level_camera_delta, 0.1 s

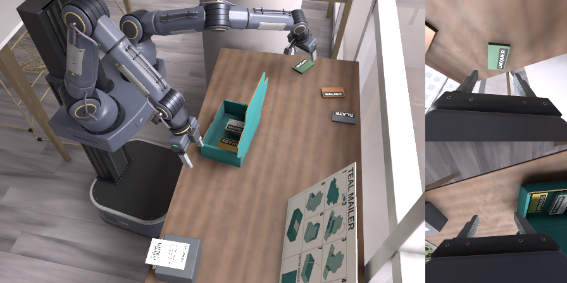R -106 969 706, 24 97 -9, 37 0 93, 80. L 345 1030 1264, 31 91 29, -68 0 73, 80. Base. Camera 1112, -4 79 61, 100 5 0

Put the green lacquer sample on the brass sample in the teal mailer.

R500500500500500500500 L503520502 B500500500
